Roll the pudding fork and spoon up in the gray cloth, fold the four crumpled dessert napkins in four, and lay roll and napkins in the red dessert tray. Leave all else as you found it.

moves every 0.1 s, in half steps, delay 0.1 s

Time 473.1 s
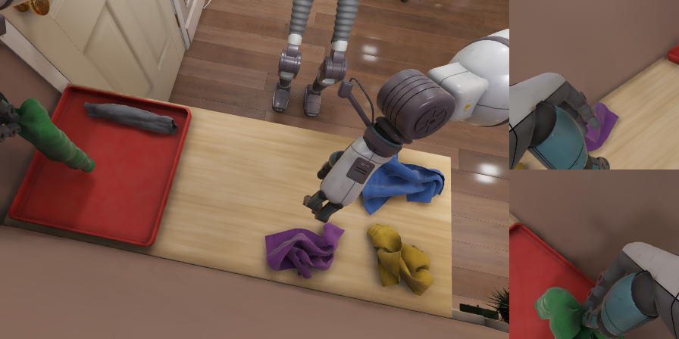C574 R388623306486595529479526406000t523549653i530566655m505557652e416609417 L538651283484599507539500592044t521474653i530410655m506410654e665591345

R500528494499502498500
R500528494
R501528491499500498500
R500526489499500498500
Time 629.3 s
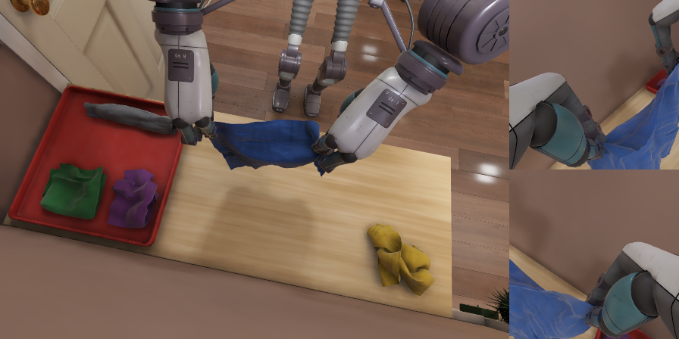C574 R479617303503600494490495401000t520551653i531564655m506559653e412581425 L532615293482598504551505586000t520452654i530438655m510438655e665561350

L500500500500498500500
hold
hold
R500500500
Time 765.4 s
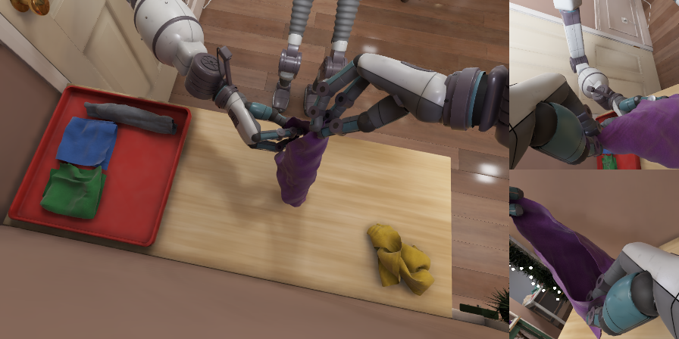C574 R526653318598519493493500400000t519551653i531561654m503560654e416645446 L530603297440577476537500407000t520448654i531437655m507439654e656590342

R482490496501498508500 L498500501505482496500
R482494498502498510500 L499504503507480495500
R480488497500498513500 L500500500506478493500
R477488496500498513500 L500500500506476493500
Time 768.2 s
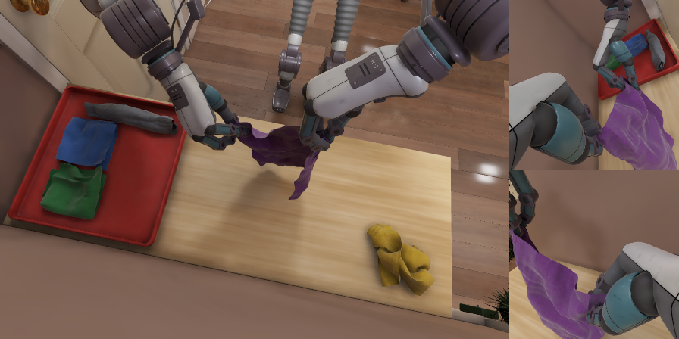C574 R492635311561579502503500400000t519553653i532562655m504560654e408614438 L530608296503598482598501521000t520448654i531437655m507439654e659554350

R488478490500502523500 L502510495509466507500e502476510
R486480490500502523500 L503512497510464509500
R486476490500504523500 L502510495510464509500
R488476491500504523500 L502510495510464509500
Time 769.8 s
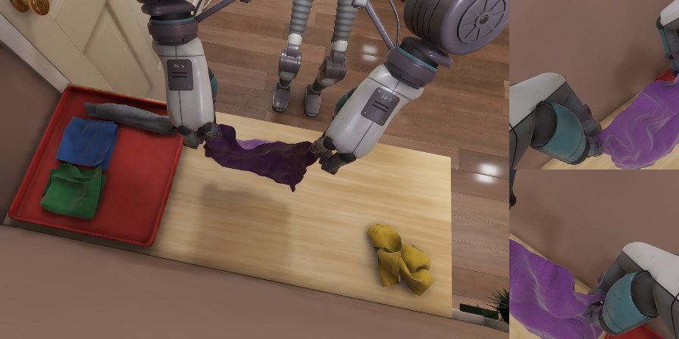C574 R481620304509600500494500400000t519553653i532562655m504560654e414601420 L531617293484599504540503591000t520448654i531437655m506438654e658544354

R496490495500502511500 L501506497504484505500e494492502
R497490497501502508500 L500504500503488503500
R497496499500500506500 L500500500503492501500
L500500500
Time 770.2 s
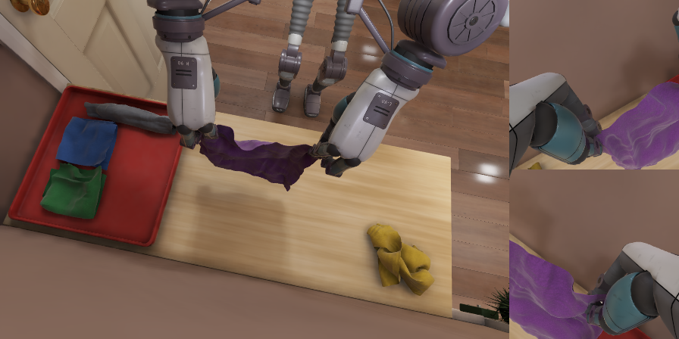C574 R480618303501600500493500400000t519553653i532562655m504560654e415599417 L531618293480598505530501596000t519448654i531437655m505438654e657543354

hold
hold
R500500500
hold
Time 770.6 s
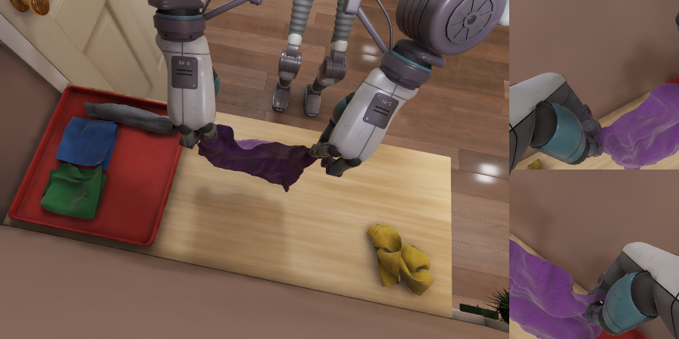C574 R480618302500600500493500400000t519553653i532562655m504560654e415599417 L531618293480598505528500596000t519448654i531437655m505438654e657543354

hold
hold
hold
hold
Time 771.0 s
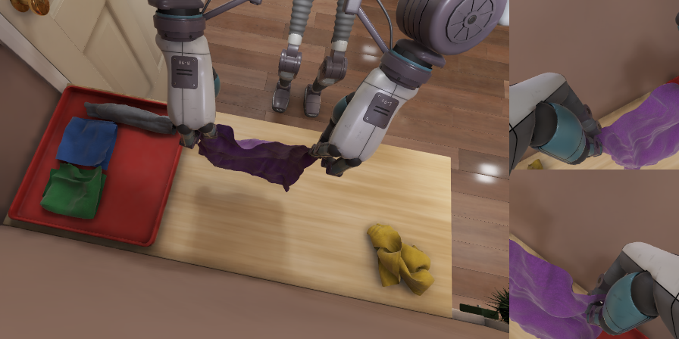C574 R480618303500600500493500400000t519553653i532562655m504560654e415599417 L531618293480598505528500596000t519448654i531437655m505438654e657543354

hold
R496506489501500496500 L498504488
R492512477500502489500 L495508476
R489520464498502484500 L493512462
R487522458498502482500 L490514457
R485524454497502480500 L490514450e476516487
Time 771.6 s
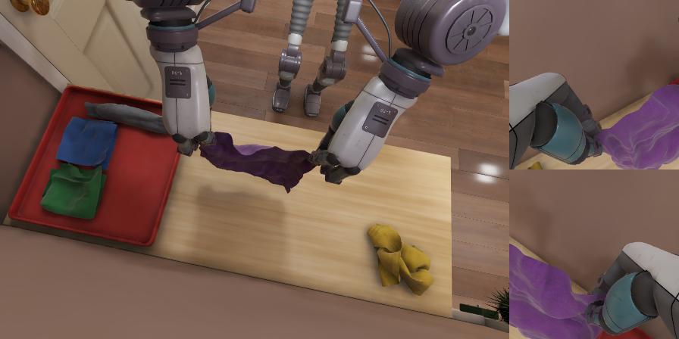C574 R479620299506600500492500400000t519553653i532562655m504560654e416601416 L531619289480598506528500596000t519448654i531437655m505438654e655545353

R483526453498502477500 L490512448e474514488
R483528453498504477500 L490514450
R483528455496504478500 L491516452
R487530460497502480500e506520493 L492518456
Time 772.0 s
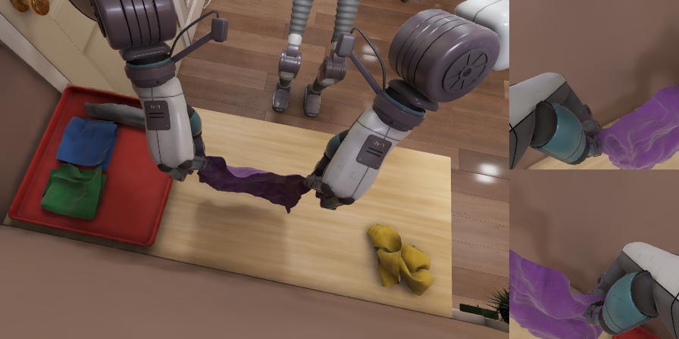C574 R476625289521598499491501400000t519553653i532562655m504559654e417606415 L529622279480598506528500596000t519448654i531437655m505438654e650549350

R489530466498502484500e505516496 L494518460
R492528473498502488500e503510497 L494518472
R494528485497502492500e501514502 L496520482
R496528495 L500522494
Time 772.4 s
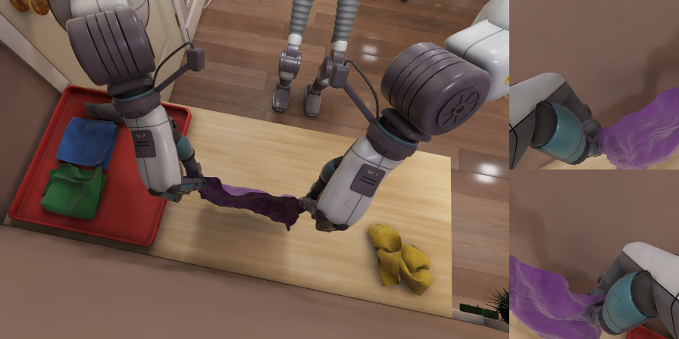C574 R474631282532595497490501401000t519553653i532562655m504559654e418609413 L527626271480598506528500596000t519448654i531437655m505438654e646553347

R499526504 L501522504498500501500
R502528512497500499500 L504526511
R504528516496500499500 L505528513496500501500e507498502
R504528516496500499500 L504528516496500501500e507498502
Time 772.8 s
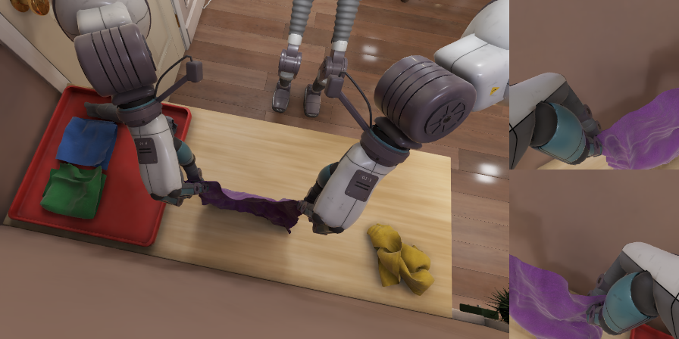C574 R474636282534594496490500401000t519553653i532562655m504559654e418612415 L527630271480598505528501596000t519448654i531437655m505438654e647555346

R504526518496500499500 L502528518494500502500
R503528520496500499500 L505530519
R504528522496500499500 L506530521496500501500
R506526521496500499500 L505526524496500501500
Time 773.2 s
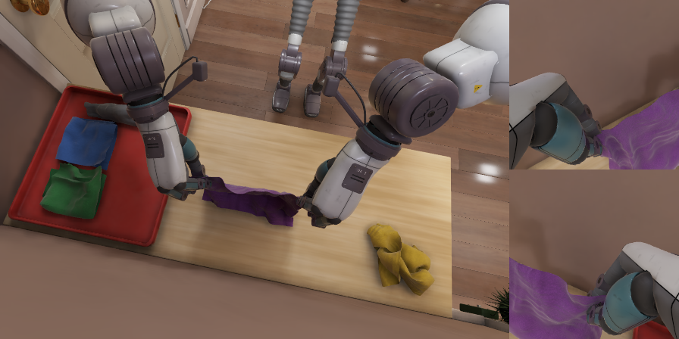C574 R475643286534594493490496401000t519553653i532562655m504559654e415615421 L528637275479598502528504596000t519448654i531437655m505438654e649556347

R505528524494500500500 L505528526494500500500
R505526526494500500500 L507528530494500500500
R506528528494500500500 L507528531494500502500e513506502
R506524528494500500500 L507528531494500502500
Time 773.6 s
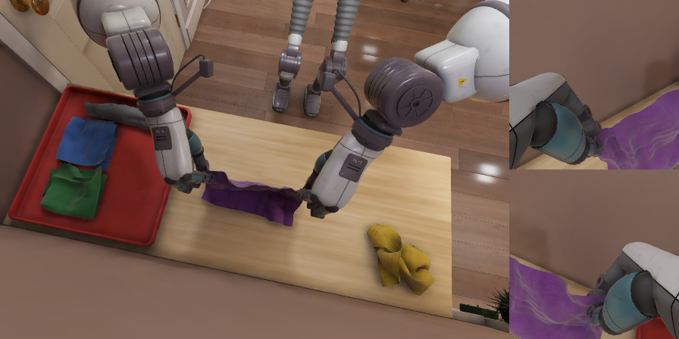C574 R476648290533594489490493401000t519553653i532562655m504559654e413616426 L529642279478598498528508596000t519448654i531437655m505438654e651558347

R507526530494500500500 L507528531494500502500
R505524530 L508528533494500502500
R505526532496500499500e487496535 L507526536494500502500
R507526531494500500500 L507526536496500501500
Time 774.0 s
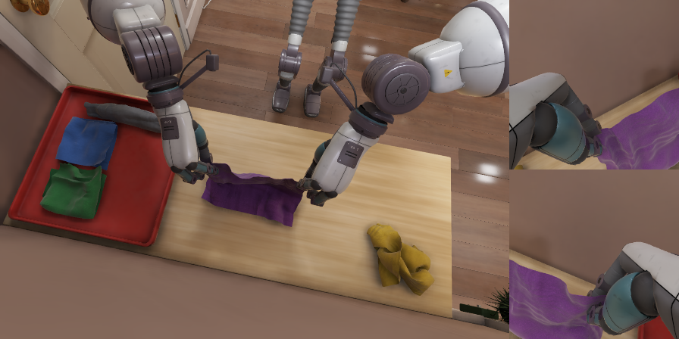C574 R477653296533593486490488401000t519553653i532562655m504559654e411618433 L531647286477597494528512595000t519448654i531437655m505438654e655560347

R505526532494500500500 L506526534496500501500
R507526531494500500500 L508528533494500502500e510518498
R506524528 L507528531494500502500
R507524530496500499500 L508526533494500502500
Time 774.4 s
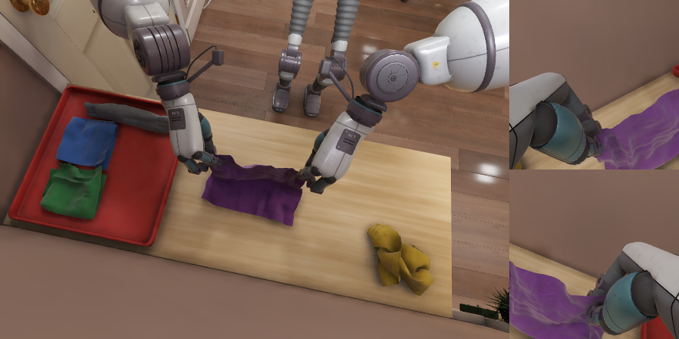C574 R478658302532593481489484402000t519553653i532562655m504559654e408617440 L532653293476597491528516595000t519448654i531437655m505438654e658564347

R507524530496500499500 L506528534494500502500
R506526534494500500500 L507528536494500500500
R508526533 L507528538494500500500e508526497
R505528537496500501500 L507530538494500502500e512528498
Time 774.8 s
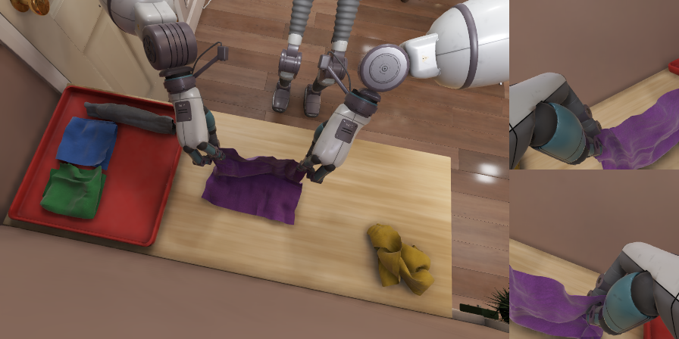C574 R480663308532592478490480402000t519553653i532562655m504559654e407618446 L533658299475596487528520594000t519448654i531437655m505438654e661569346

R507528536496500499500 L507530538492500503500e512528498
R509528535494500500500 L509530537492500503500e509530497
R508528533e497502520 L509530537494500502500e508530497
R507522531496500499500e495496527 L506526534494500502500e508528497
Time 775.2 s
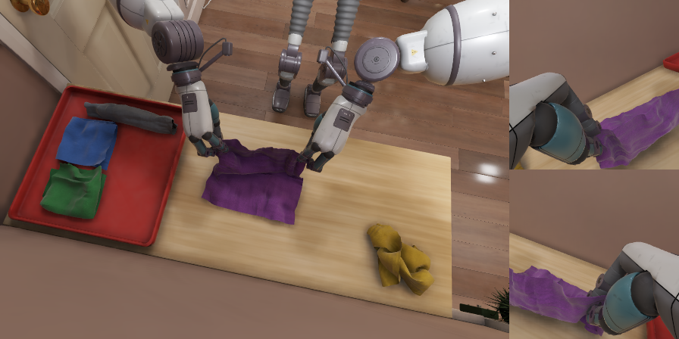C574 R481669315532592475489477403000t519553653i532562655m504559654e406618452 L535664307473595482527525593000t519448654i531437655m505438654e663575346

R505524532496500499500 L508528533496500501500e504530499
R504522528496500499500 L507522530494500502500e504524499
R505522526496500501500 L506522528
R506518521 L504520522496500499500
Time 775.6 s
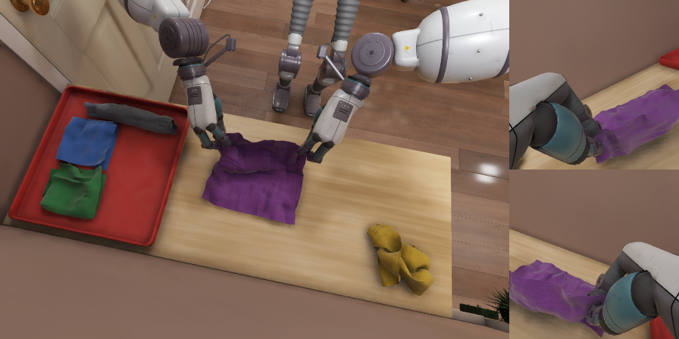C574 R482673321531591472489474404000t519553653i532562655m504559654e405617458 L536669313472594479527529592000t519448654i531437655m505438654e664580345

R503506514 L501508515
L502508510
R501504504
R500500500
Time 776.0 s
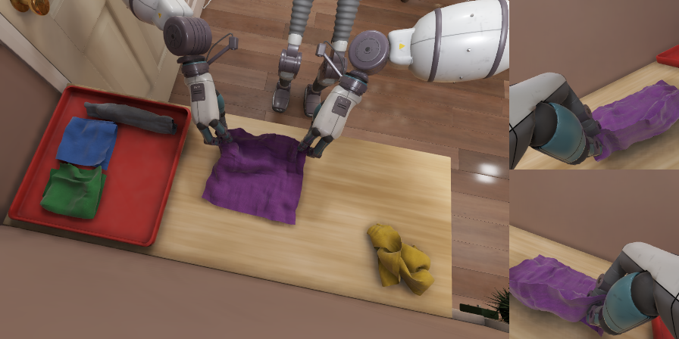C574 R483675324531591471490473404000t519553653i532562655m504559654e404618460 L537672317472593477527531591000t519448654i531437655m505438654e664583345

hold
hold
hold
R499496496504500499500 L500496494506500500500
R497490492509502501500 L497490486512500498500
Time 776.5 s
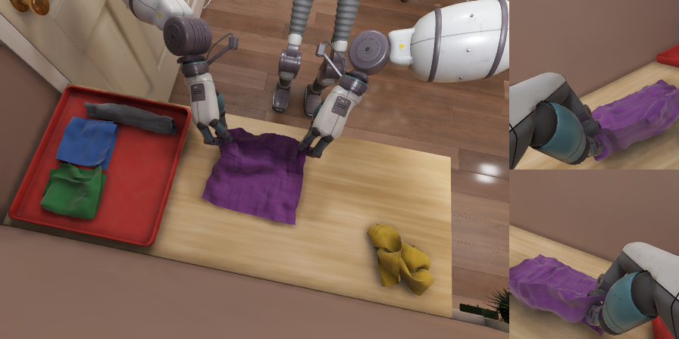C574 R483675324531591471490473404000t519553653i532562655m504559654e404618460 L537672317472593477527531591000t519448654i531437655m505438654e664583345

R497486486515504501500 L495484481516500496500
R497486486518504502500 L494482479519500495500e485454501
R496488484520504501500 L495484474521500494500
R496490484520504501500 L494488472521500494500
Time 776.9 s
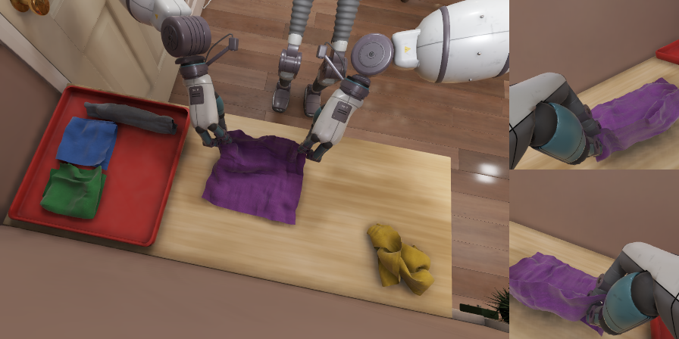C574 R482673322530593479488482402000t519553653i532562655m504559654e405617456 L536670314474596486527521594000t519448654i531437655m505438654e663578345

R495494481521504499500 L493496469521500494500
R493498475521504499500 L491498463521500494500
R493502469522504501500 L490504457523500492500e464470496
R491504465523504500500 L489506453523500492500e460468495
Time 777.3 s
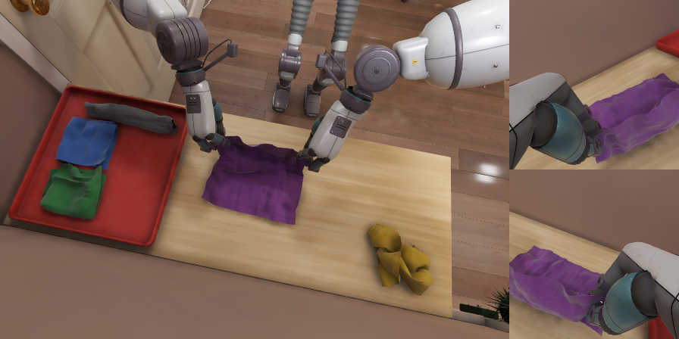C574 R481672319530595491485496401000t519553653i532562655m504559654e407619448 L535668308478598501528505596000t519448653i531437655m505438654e660571345

R491504463523504500500 L488506449523500494500
R491506463523504498500 L488508449523500494500
R493508464521502499500e521506441 L488510451521500494500
R493508464519502499500e520500444 L487510454519500495500
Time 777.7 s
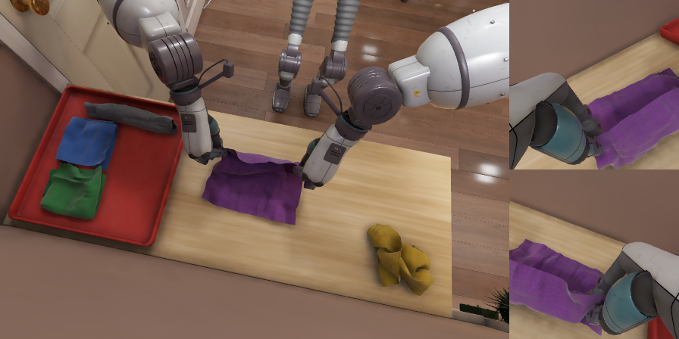C574 R480673313531595506483512402000t519554653i532562655m504559654e410621437 L533670299483597517528488595000t519448653i531437655m505438654e651567344

R492510467517502500500i496475488e521504447 L489514457517500494500
R492512467517504500500e523508451 L489516459515500494500
R493518469517502500500 L489524459516500496500
R493524469517502500500 L489532459516498496500e462540488
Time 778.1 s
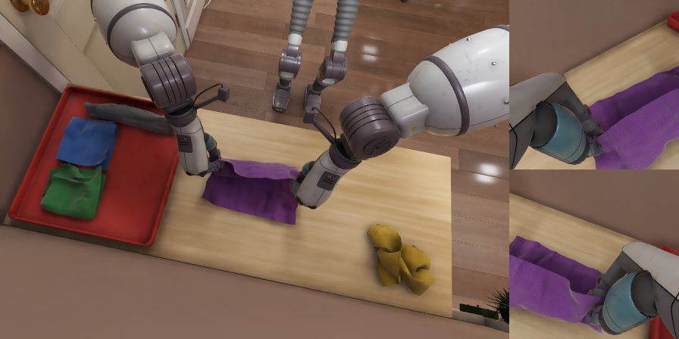C574 R478675306532593518481525405000t519554653i532563655m503560654e414622426 L531672291487595529527475593000t519448653i531437655m505438654e644572342

R493526469517502500500 L490534461516500496500e457544488
R493526470515502501500 L489534464513500495500e458546490
R494526472513502500500 L490536467513500495500e459548492
R494526477513502500500 L491532469511500496500e460538495
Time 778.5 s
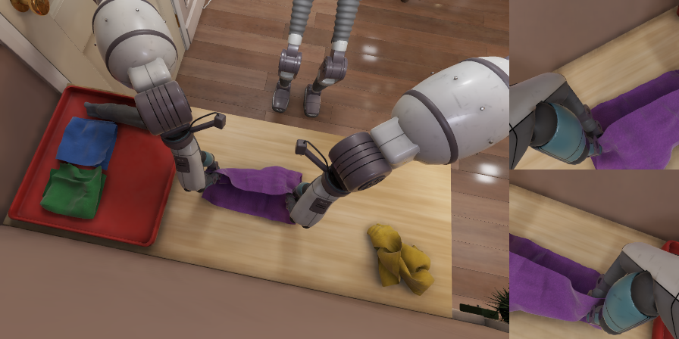C574 R477680300533590528481536409000t519554652i532563655m503560654e420624416 L529679283490591540526464589000t519448653i531437655m505438654e636581339

R495520481511500500500 L490524474508500497500
R497516486507500502500 L495520481506500498500
R499508492 L497510491
hold
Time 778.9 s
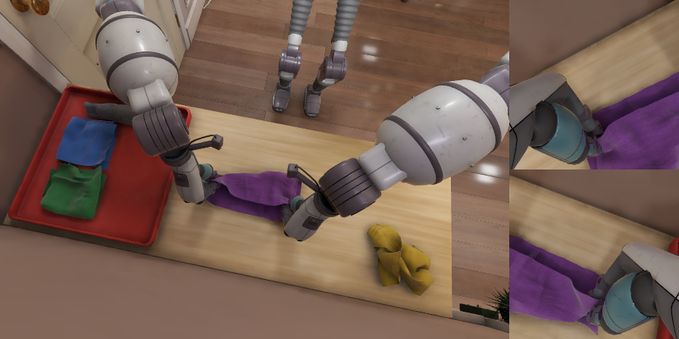C574 R476684297533588535480543412000t519554652i532563655m503560654e424625410 L527684278492588546526457587000t519448653i531437655m505438654e629588338

R500498500500500500500 L501498502500500500500
hold
hold
R500502500
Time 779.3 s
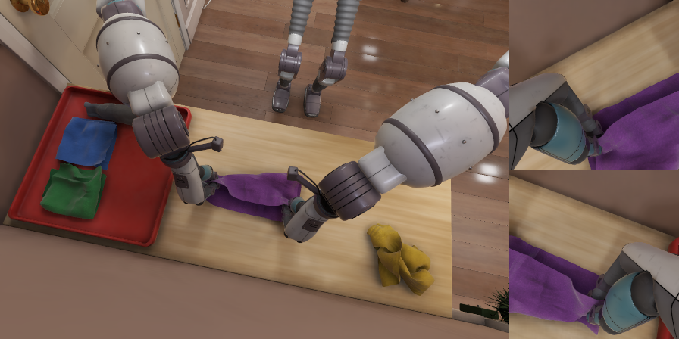C574 R476684296533587535480543412000t519554652i532563655m503560654e424625410 L528684278492588547526457586000t519448653i531437655m505438654e628589338

R501496504498500501500 L499494503498498501500
R502484510494500502500 L502482510494498502500
R503470514489500504500 L505468519488500502500
R505462519486500507500 L509460524484500504500
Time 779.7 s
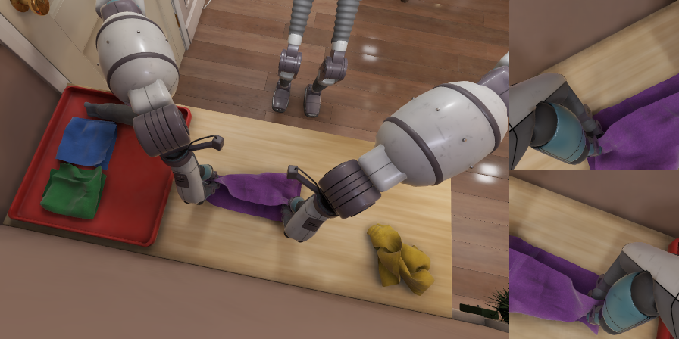C574 R476683297533588534480542411000t519554652i532563655m503560654e424625411 L527683278491589545525458587000t519448653i531437655m505438654e630587338

R508458523484498508500 L508454527482500504500
R507458525483498506500 L508456529482498504500e540442511
R506462523483498506500e475480537 L507458531483500506500e535440513
R505468526483498506500 L510464533483500506500
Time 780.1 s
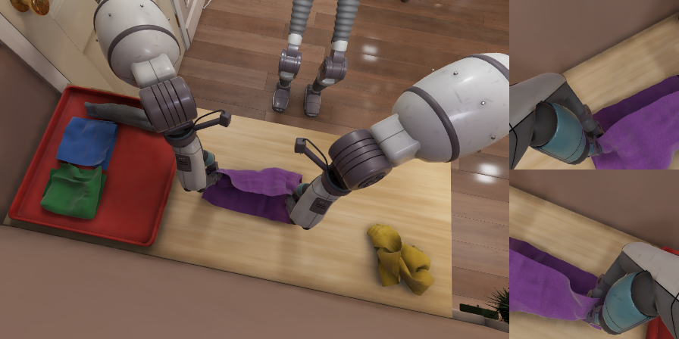C574 R477675301528593524479530407000t519554652i532563655m503560654e419622417 L529675283488593534526470592000t519448653i531437655m505438654e638577340

R508470527482498504500 L510466533482500504500
R507480531482498504500 L511476536482500504500
R507482531482498504500 L510476539481500505500
R509484535480496503500 L511480543481500505500
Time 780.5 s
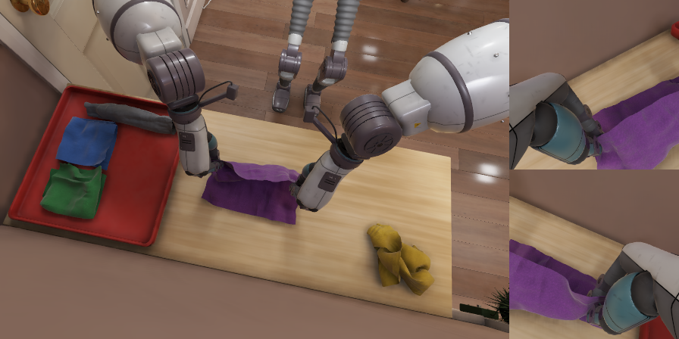C574 R478670306524596513479518404000t519554653i532563655m504559654e414619426 L530668289485596522527482595000t519448653i531437655m505438654e645567343

R509488537480496503500 L511480543481500505500e530476512
R510490539480498503500 L510484545481500505500e529484511
R510492539482498502500 L512486545481500507500e531492510
R510494539482498502500 L512492545483500506500
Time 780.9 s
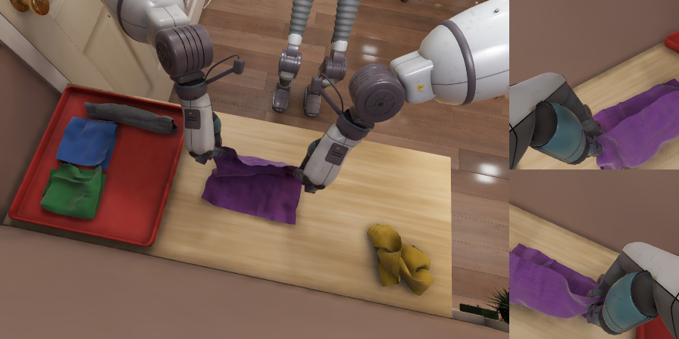C574 R480667312521598499481503402000t519554653i531563655m504559654e410618436 L532664298481598508527497596000t519448653i531437655m505438654e651562345

R509498537482498502500 L511500541484500504500
R509502537482500504500 L510502539484500504500
R509506537484500504500 L510506539484500504500
R509510537484500504500 L511510541483500506500e523526500
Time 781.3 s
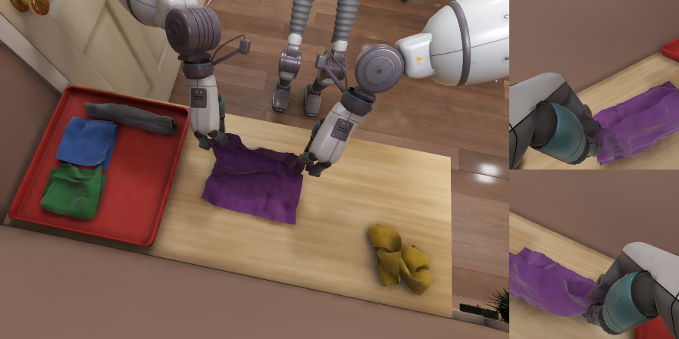C574 R482666320518597487482490402000t519554653i531562655m504559654e407617446 L534663306478597497527510596000t519448653i531437655m505438654e657564346

R509512537484500504500 L509512542485500506500
R509514537485500506500 L511516541484500504500
R511516534485500506500 L509514537484500504500
R509514531487502505500 L508516533487500505500
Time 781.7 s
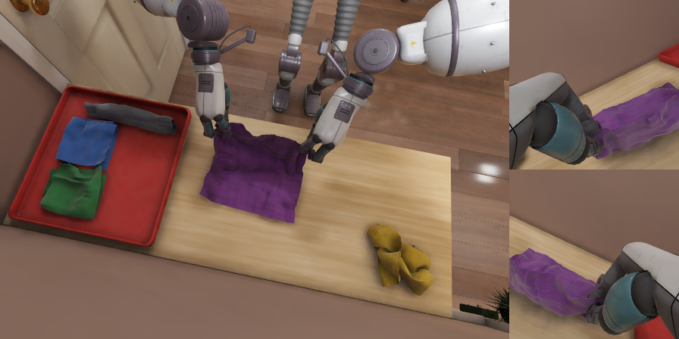C574 R483668327515596476483479404000t519554653i531562655m504559654e405616454 L536665313474596486526521594000t519448653i531437655m505438654e661569346

R508512527489502504500e500502517 L506512528491500503500e506522498
R506510521492500503500e496496518 L506512523492500501500e501516497
R503508514494500502500e498496511 L504508516494500500500e499510498
L500502506496500501500e502506499
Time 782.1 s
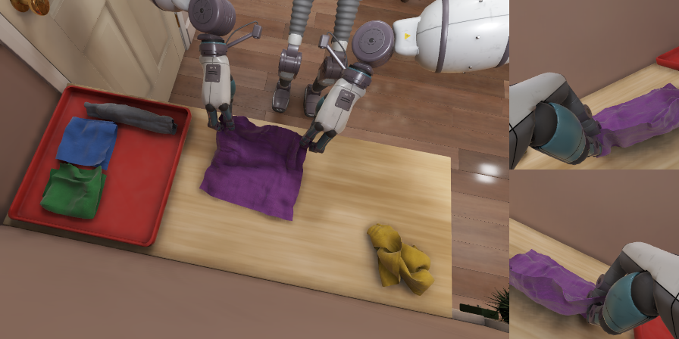C574 R485671332512594468483471406000t519554653i531562655m504559654e404616459 L538668319472594478526529592000t519448653i531437655m505438654e663575346

R501502502
hold
hold
hold
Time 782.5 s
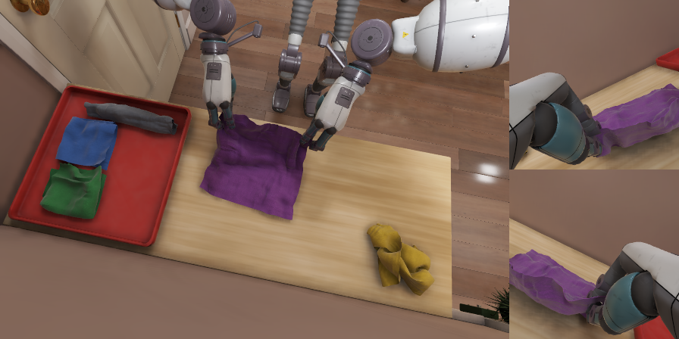C574 R485671333511594467483469406000t519554653i531562655m504559654e404615460 L538668320472593477526531592000t519448653i531437655m505438654e663576346

hold
R497494492503500497500 L498494490504502499500
R494486483507500495500 L494486479508502497500
R493478475511500494500 L492478467511502496500e496460506
R492478471512500493500 L491476465513504495500e494458507
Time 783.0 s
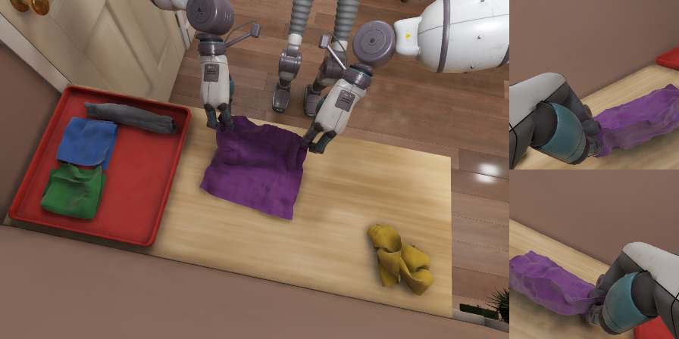C574 R484669331513594470482473405000t519554653i531562655m504559654e404615459 L537666317473594480527527592000t519448653i531437655m505438654e663574346

R488478468514500491500 L490474461515504494500e488456507
R488474466514500491500 L487472458516504496500e483452506
R488484466516502492500 L489482457518502496500
R486486462516502492500 L488486455518502496500
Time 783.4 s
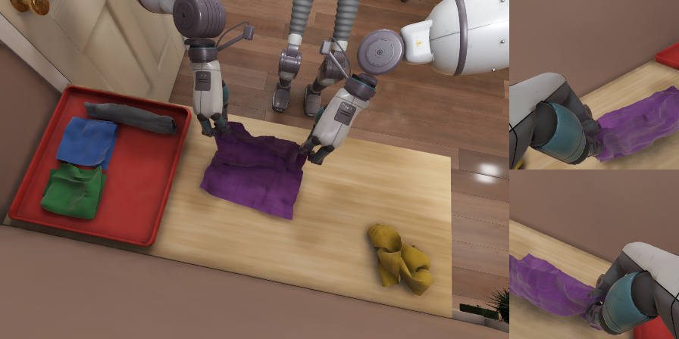C574 R483665325519596480481483403000t519554653i531562655m504559654e405615453 L535662310476597491530516594000t519448653i531437655m505438654e661565347

R486496462518502491500 L487496454517502494500
R486500461518504491500 L485502452519502493500e459470498
R484504457520506491500 L484506450521502492500e450470497
R483506455523506492500 L481506449523502492500
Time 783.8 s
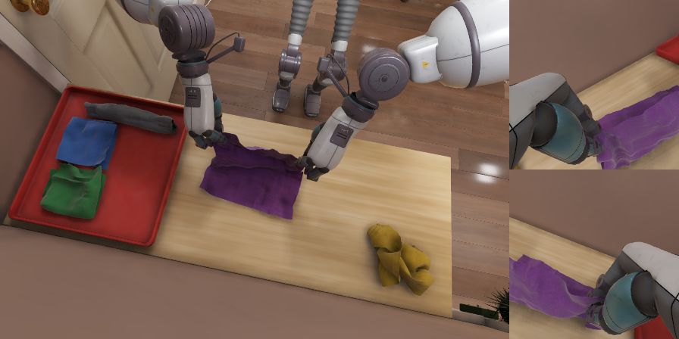C574 R480664318525597491478497403000t519554653i531563655m503560654e407616445 L533661301480598504532503595000t519448653i531437655m505438654e654559347

R484508457523506492500 L484512450523502492500
R487510458521506492500 L483514453523500494500
R486516462521504494500e519504448 L485520459523500494500e458526485
R488520466521504494500 L486526462521502492500
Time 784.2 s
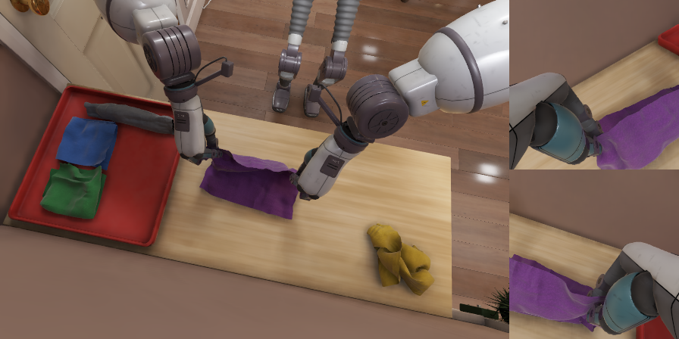C574 R477666309531595505475514404000t519554652i532563655m503560654e410618435 L529663292485597520532486593000t519448653i531437655m505437654e645558345

R489524470521504494500 L487532464521502492500
R492528471521504494500 L488538466521502492500
R493528475519504495500 L490536472517502494500
R493522481514504497500 L492530479513502495500
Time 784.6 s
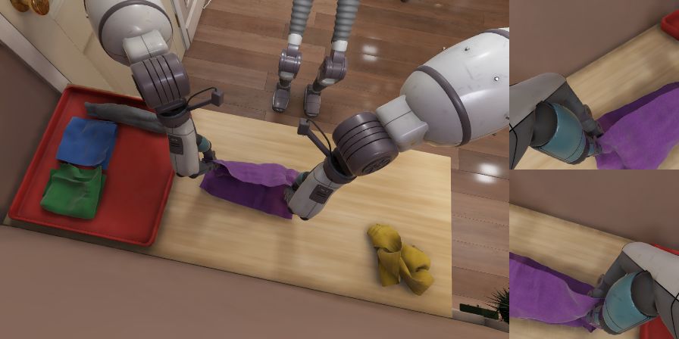C574 R475671304535592519474529408000t519554652i532563655m503560654e415620425 L527670285491593535533470590000t519448653i531437655m505437654e637568342

R495512491508502499500 L496516489
R499502498 L499502496502500499500
hold
L501500502
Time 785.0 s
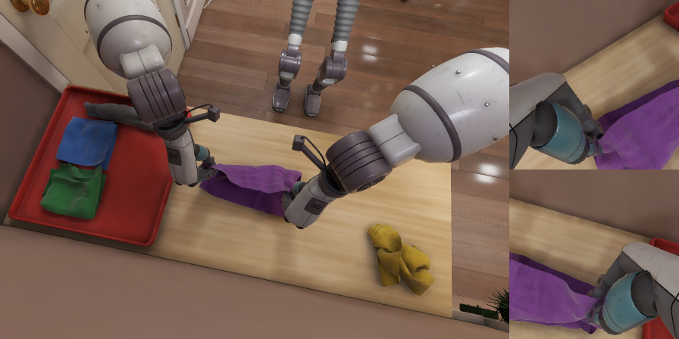C574 R475673302536590524473535410000t519554652i532563655m503560654e417621420 L526673283492592539533466588000t519447653i531437655m505437654e633574340

hold
hold
hold
L499500498
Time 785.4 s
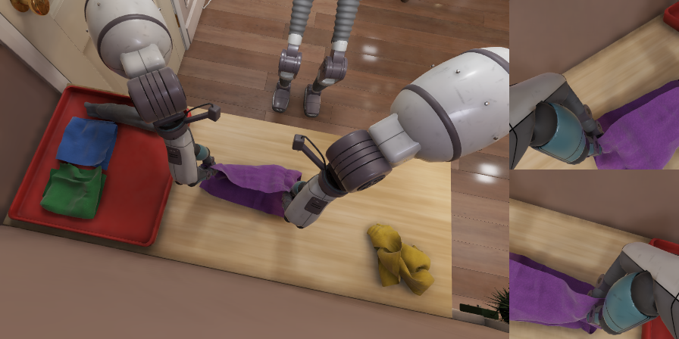C574 R475673302536590524473534410000t519554652i532563655m503560654e417621420 L526673283492592539533466588000t519448653i531437655m505437654e633574340

hold
hold
hold
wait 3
R502490499496498501500 L503486503496498501500e503480503
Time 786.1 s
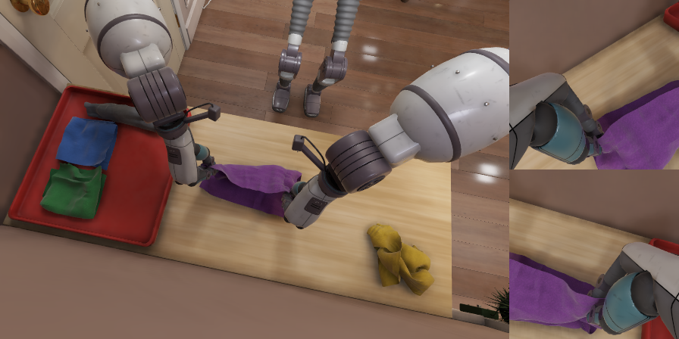C574 R475673302536590524473534410000t519554652i532563655m503560654e417621420 L526673283492592539533466588000t519448653i531437655m505437654e633574340

R504478499492494501500 L507470508494496502500e514462508
R504466501490492502500 L510456511491496503500
R507462502488490502500 L513450512489496504500
R509460501488490502500 L513448512487494505500
